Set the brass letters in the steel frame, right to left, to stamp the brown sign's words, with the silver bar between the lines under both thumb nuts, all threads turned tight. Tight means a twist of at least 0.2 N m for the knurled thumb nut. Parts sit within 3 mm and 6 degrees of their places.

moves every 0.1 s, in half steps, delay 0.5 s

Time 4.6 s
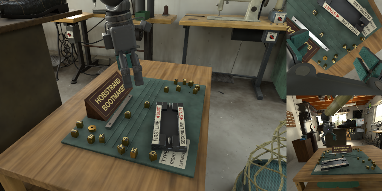C531 R491560378513599504523500403112e571456444

R571498520498538506500
R595498526500550508500e560416525
R606498529500556508500
R609498528500558506500
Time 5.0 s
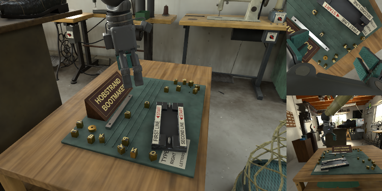C531 R492561378513599503520500402112e572454445

R607502527502560507500
R603508526504556507500
R580510520503542505500
R552510514501528502500e535472478
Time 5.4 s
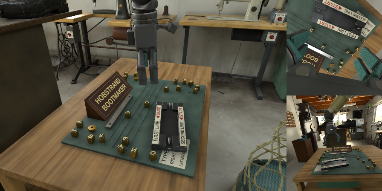C531 R510561384507600499486500401112e584437449

R525508509502514499500e513488489
Re501498496
hold
R501500498500500500500
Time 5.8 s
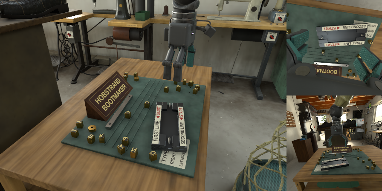C531 R531562389500600499449500414112e601421442

hold
hold
R495498511497510497460
R491496525494526492460
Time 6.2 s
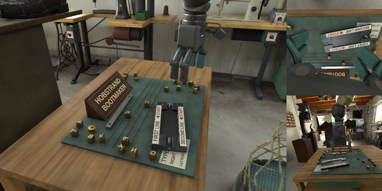C531 R534563390501600500443501418112e603419440

R485496548487546486460
R480494565479562484460e486512588
R475494582475574485461e493512610
R476502589473578486500e497514615
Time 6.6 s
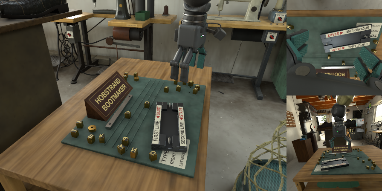C531 R534563391501600500441500419108e603419441

R477534591470578490500e491528622
R479568594471578494500e484546628
R482600597471576498500e478566635
R483612591472572503500e477580637
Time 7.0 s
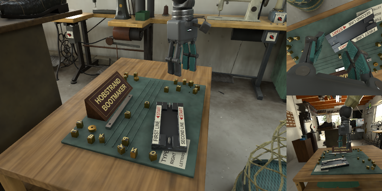C531 R530562404508598484412500452031e600421458

R492598568480554505500
R496572545488534505500
R499536518495516505500
hold
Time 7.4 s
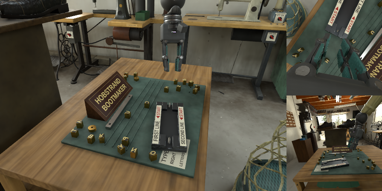C531 R525575424497592460400501509029e597431485

hold
hold
hold
hold
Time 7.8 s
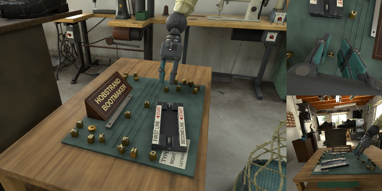C531 R524591435482587453407501537029e594444504

R498516499
R496530499
R496530499500502500500
R498518499
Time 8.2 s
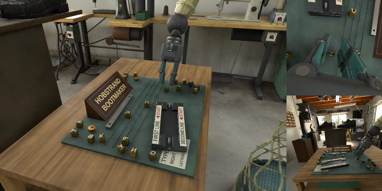C531 R524591435482587453407500537029e594444504

hold
hold
R500500500500500500483
hold
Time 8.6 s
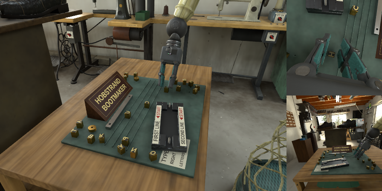C531 R523595435482587454407500537029e591448504

hold
hold
hold
hold
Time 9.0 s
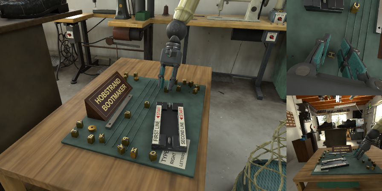C531 R523596435481587454407500538027e591448504

R500484500
R501466496
R499448481500496500500
R497442460500492500500
R492456429500488500500
R491478404500484500500
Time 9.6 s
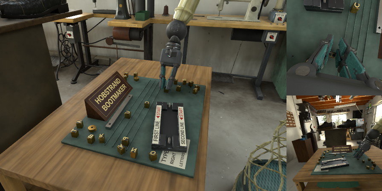C531 R524596435482587454407500538017e591448504

R490494394500480500500e464506434
R488500391500480500500e462512436
R490502394500482500500e462516436
R491504398500482500500
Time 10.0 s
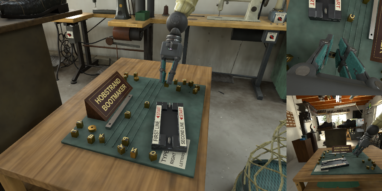C531 R523587431483587453406500535017e594441500

R493512419499486502500
R494514446498490501500
R499508475
hold
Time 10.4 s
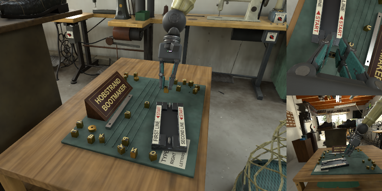C531 R521584406490587451402500520017e586442481

hold
hold
R499514502
R498526501502500501500
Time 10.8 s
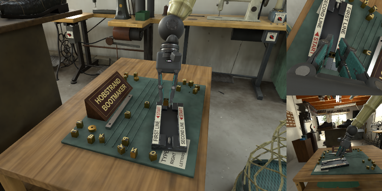C531 R519586391494587451401500511017e581445474

R498528501
R499522502
R499514504
R494506507
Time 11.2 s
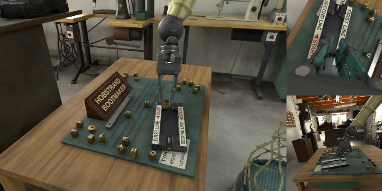C531 R519587390495586450401500511017e580446474

R495504505
R498506501
hold
hold
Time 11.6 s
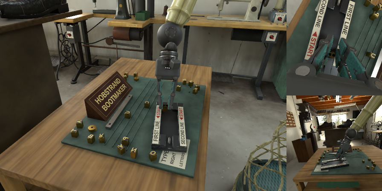C531 R519592391494587451401500511017e577449473

R500500500500500500510
R500500500500500500509
hold
hold
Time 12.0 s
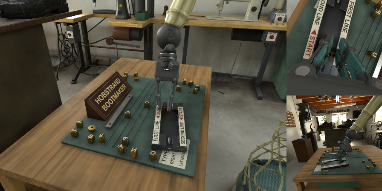C531 R519593392495587450401500511017e577450474

hold
R501500498
hold
hold
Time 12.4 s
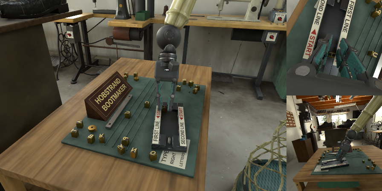C531 R519594392495587450401500511026e577450474

hold
R500484500
R500466500
R500452500
R501444496500500500503
R499428487500498500500
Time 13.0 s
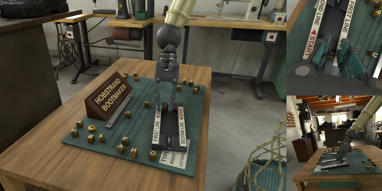C531 R519594391495587450401500511026e577450474

R496418476500492500500e531456486
R492430454500484500500e515474475
R486452432500480500500e497496460
R483478417501476498500e478516451
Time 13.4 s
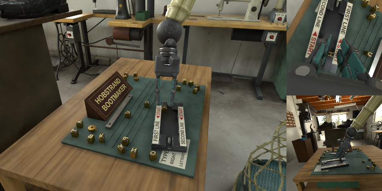C531 R519586391495587450401500511026e582444473

R483492410500472500500
R483500410500472500500
R481502410500472500500
R481504410500472500500
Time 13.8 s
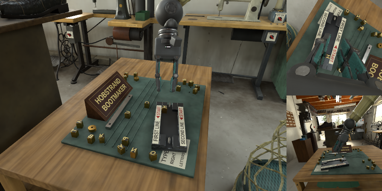C531 R518572386497587450400500505029e586437470

R483512412498472499500
R483550417498474499500e453574444
R485588425499478502500e447594444
R488600447499484502500e454590454
